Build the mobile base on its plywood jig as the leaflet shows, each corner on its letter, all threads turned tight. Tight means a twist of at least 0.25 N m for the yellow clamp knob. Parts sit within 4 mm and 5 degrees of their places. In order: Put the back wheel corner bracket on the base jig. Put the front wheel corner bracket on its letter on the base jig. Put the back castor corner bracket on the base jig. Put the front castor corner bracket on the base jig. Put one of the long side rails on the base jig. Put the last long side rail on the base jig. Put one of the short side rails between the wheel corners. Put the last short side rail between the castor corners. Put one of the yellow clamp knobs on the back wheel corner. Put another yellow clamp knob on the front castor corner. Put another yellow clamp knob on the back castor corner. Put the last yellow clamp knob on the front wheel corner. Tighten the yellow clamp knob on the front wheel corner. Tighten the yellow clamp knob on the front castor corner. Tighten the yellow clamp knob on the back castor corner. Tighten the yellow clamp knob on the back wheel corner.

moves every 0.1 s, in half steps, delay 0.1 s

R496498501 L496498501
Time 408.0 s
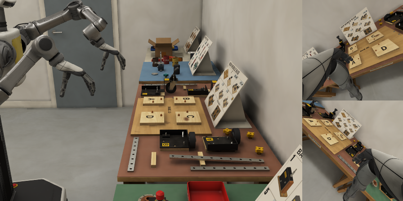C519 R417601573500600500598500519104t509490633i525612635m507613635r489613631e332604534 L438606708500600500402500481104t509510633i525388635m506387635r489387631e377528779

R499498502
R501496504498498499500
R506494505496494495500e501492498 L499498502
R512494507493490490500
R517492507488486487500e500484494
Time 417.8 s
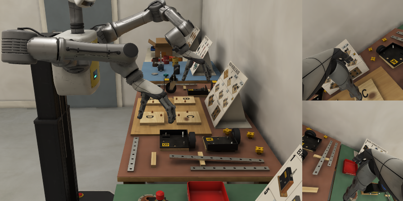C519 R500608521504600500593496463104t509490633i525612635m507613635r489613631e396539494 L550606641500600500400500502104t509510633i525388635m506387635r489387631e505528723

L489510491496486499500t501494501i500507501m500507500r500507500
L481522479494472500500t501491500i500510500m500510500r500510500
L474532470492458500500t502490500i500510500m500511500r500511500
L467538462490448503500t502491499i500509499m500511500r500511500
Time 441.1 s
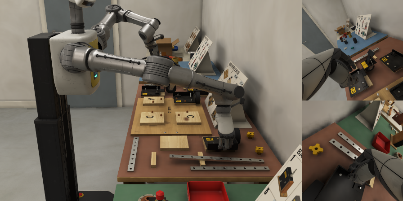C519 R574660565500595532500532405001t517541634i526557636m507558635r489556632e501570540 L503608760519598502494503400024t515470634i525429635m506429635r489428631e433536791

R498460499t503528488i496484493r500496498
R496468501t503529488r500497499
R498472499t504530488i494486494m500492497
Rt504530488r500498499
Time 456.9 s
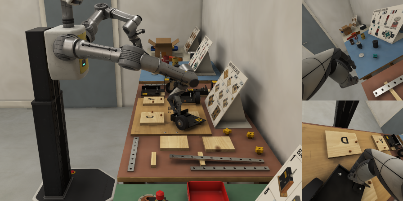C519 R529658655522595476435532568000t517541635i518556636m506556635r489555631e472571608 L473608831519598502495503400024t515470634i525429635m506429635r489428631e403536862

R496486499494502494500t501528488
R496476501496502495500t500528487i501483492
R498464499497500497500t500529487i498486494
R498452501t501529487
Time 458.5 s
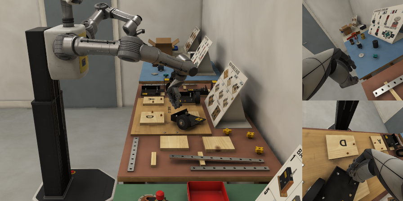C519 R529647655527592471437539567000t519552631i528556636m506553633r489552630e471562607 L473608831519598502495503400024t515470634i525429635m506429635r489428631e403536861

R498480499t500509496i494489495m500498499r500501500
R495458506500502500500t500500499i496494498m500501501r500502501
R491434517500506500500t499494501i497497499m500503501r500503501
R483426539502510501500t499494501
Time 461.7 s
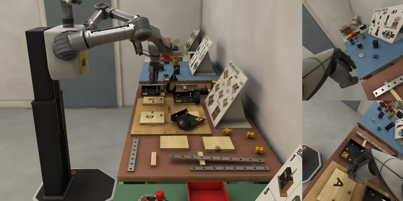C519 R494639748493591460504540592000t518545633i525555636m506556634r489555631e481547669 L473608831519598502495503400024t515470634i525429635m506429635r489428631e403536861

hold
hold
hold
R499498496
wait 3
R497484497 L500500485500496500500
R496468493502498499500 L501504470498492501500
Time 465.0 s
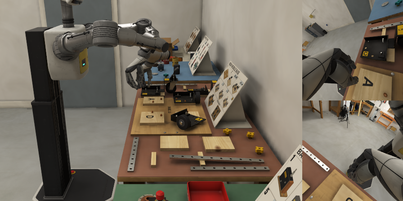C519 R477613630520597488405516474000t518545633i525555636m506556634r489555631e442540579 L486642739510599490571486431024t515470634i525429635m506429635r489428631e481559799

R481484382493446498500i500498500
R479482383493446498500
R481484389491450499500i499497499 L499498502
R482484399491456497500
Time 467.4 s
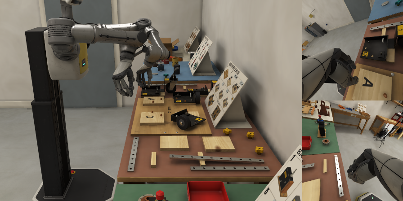C519 R471608592528596495436515424000t518545633i525555636m506556634r489555631e409537565 L486642739510599490571486431024t515470634i525429635m506429635r489428631e481559799

B516471500
B521462499
B524455499
B528449499
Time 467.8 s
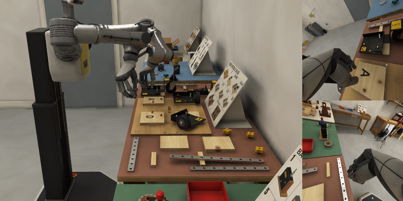C519 R477608581528596495436514424000t518545633i525555636m506556634r489555631e415537554 L492642728510599490571486431024t515470634i525429635m506429635r489428631e487560788

B531444499
Rt500502500i499497499 B533440499
Rt500502500 B534438499
Rt500502500 B534438499
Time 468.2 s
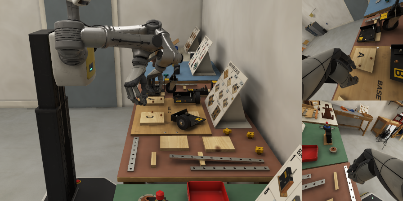C519 R489608558528596495436515424000t518545633i525555636m506556634r489555631e426537531 L504642705510599490570486430024t515470634i525429635m506429635r489428631e499559765

B535438499
Rt500501499i500497499 B533440499
B531444499
B527450499
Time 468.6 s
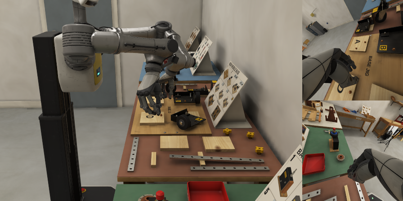C519 R502608531528596495436515425000t518545633i525556636m506556634r489555631e440537505 L518642678510599490570486430024t515470634i525429635m506429635r489428631e513559739

Rt500502500i499497499 B524457499
Rt500502500 B520464499
Rt500502500 B515473500
B510482500
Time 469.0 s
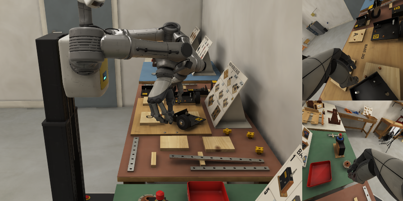C519 R512608512528596495436515425000t518545633i526555636m506556634r489555631e449537486 L528642659510599490570486430024t515470634i525429635m506429635r489428631e523559720

B505491500
hold
hold
hold
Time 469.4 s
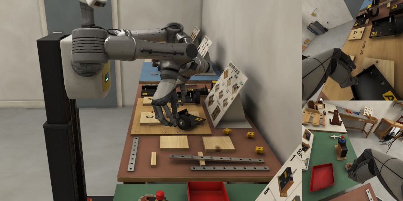C519 R514608507528596495436515425000t518545634i526555636m506556634r489555631e452537481 L530642654510599490570486430024t515470634i525429635m506429635r489428631e526559715

hold
hold
hold
hold
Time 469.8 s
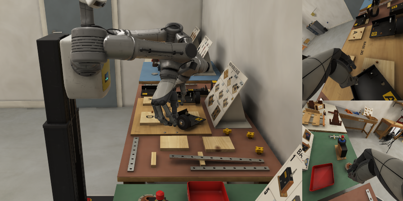C519 R514608507528596495436515425000t518545634i526555636m506556634r489555631e452537481 L530642654510599490570486430024t515470634i525429635m506429635r489428631e526559715

hold
L495512504
L493526504
L492534502
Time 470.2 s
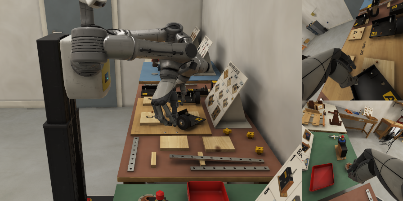C519 R514608508528596495436515425000t518545634i526555636m506556634r489555631e452537481 L530644655509599490570486430024t515470634i525429635m506429635r489428631e526561715

L492532502
L493520504499498498500
hold
hold
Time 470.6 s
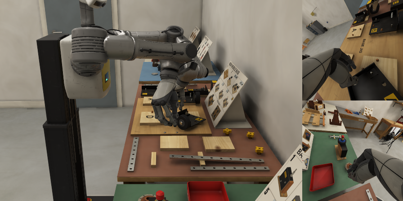C519 R514608507528596495436515425000t518545634i526555636m506556634r489555631e452537481 L529649655510599490570486430024t515470634i525429635m506429635r489428631e526564715

hold
hold
hold
L498510501
L496524499
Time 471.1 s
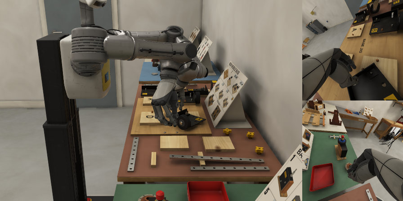C519 R514608507528596495436515425000t518545634i526555636m506556634r489555631e452537481 L529649655510599490571486431024t515470634i525429635m506429635r489428631e526564715

L494536500499500502500
L494540502
L496536501
L496528501
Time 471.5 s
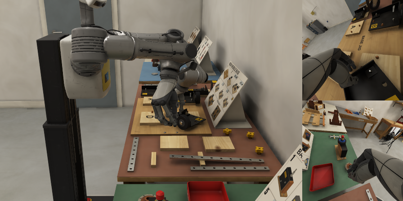C519 R514608508528596495436515425000t518545634i526555636m506556634r489555631e452537481 L528658655509599490571486431024t515470634i525429635m506429635r489428631e526570713

L497516503
L499504502
hold
Li500499501
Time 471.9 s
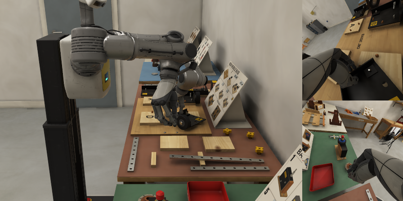C519 R514608508528596495436515425000t518545634i526555636m506556634r489555631e452537481 L528660655509599490571486431024t515470634i525430635m506429635r489428631e526571713

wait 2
Lt500497500i500502500m500503500r500504500
Lt501496500i500505500m500504500r500505500
Lt501496500m500504500r500505500
Lt501496500i500505500m500504500r500506500
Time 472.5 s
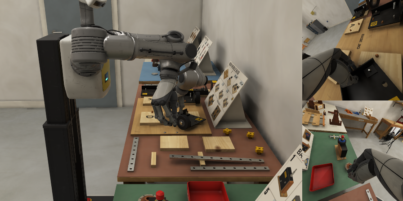C519 R514608508528596495436515425000t518545634i526555636m506556634r489555631e452537481 L528660655509599490571486431018t516467634i525433635m506432635r489432632e526571713

Lt501497500i500505500m500504500r500506500
Lt501497500i500505500m500504500r500506500
Lt501497500i500505500m500505500r500506500
Lt501497500i500505500m500505500r500506500
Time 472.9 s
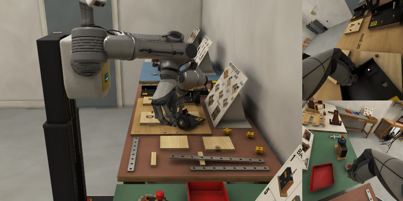C519 R514608507528596495436515425000t518545634i526555636m506556634r489555631e452537481 L528660655509599490571486431008t516463634i525439635m506437635r489440632e526571713

Lt501496500i500505500m500505500r500505500
Lt501496500i500505500m500505500r500501499
Lt501496500i500500499m500505500r500500499
Lt500495499i499504499m500501500r500502499
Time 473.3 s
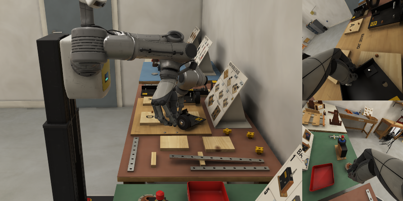C519 R514608508528596495436515425000t518545634i526555636m506556634r489555631e452537481 L528660655509599490571486431002t517461635i525443636m506443636r489443631e526571713

Lt502484494i498510496m500503497r500502499
Lt503474489i497516494m500506496r500503499
Lt503471486i496517492m500508495r500504498
Lt503471487i496517492
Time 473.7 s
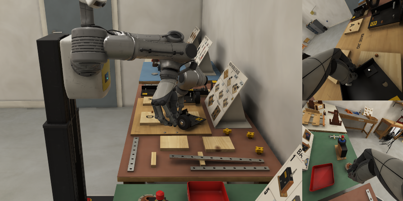C519 R514608507528596495436515425000t518545634i526555636m506556634r489555631e452537481 L528660655509599490571486431000t517459634i525444636m507443635r488444631e526571713

Lt503472487i497518492
Lt503472487
Lt503472487
Lt503471487i493516493m499507497
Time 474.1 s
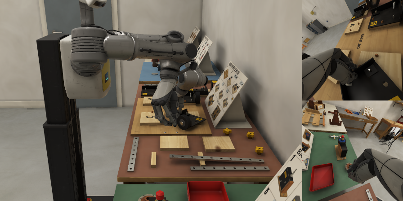C519 R514608507528596495436515425000t518545634i526555636m506556634r489555631e452537481 L528660655509599490571486431000t517459634i529445635m507444634r488444631e526571713

Lt503471487r500502499
Lt503471487
L496500501499502498500t503471487
Lt504471487i492516492
L497500503497502497500t504470487m499506497
